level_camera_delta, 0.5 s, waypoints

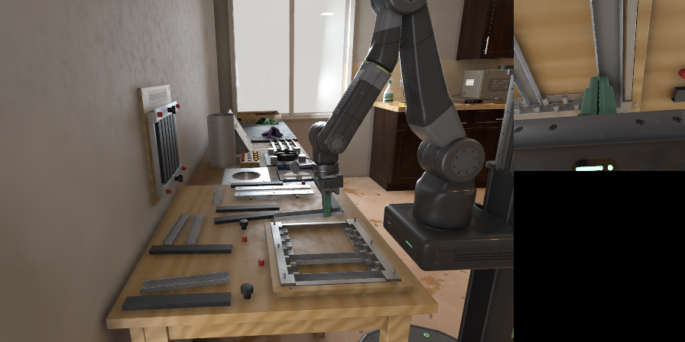R 193 390 866, 6 100 0, -2 0 100, 0. Base. Camera 464, -1 29 96, 100 3 0

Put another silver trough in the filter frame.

R530519513500499499500 B500500500
